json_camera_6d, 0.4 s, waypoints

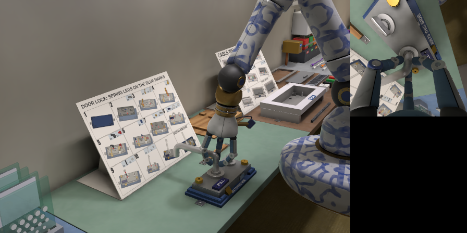R 122 129 1104, -12 92 37, -17 35 -92, 21, tips 0 -20 145, 14 9 145, -17 9 146. Base. Camera 1426, -2 -93 -36
{"arm": {"position": [0.122, 0.129, 1.104], "rotation": [0.978, 0.174, -0.119, -0.175, 0.352, -0.920], "gripper": 0.021, "thumb": [0.000, -0.020, 0.145], "index": [0.014, 0.009, 0.145], "middle": [-0.017, 0.009, 0.146]}, "base": [0.000, 0.000, 0.000]}

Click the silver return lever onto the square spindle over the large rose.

{"arm": {"position": [0.122, 0.128, 1.104], "rotation": [0.979, 0.172, -0.105, -0.161, 0.354, -0.921], "gripper": 0.039, "thumb": [0.000, -0.026, 0.146], "index": [0.024, 0.014, 0.147], "middle": [-0.024, 0.013, 0.147]}, "base": [0.000, 0.000, 0.000]}
